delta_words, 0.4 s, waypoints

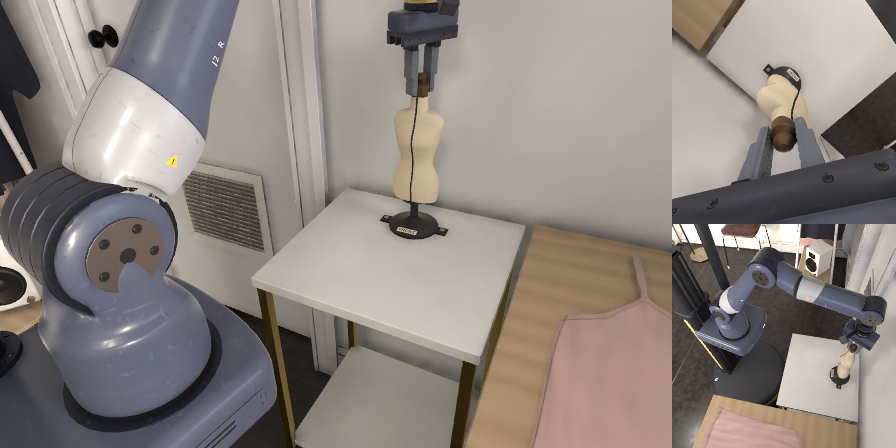R 133 221 777, 0 100 0, -85 0 -53, 27. Base. Camera 507, -3 54 84, 100 5 0

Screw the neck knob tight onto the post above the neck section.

R left 1 cw 48 close 9 B500500500
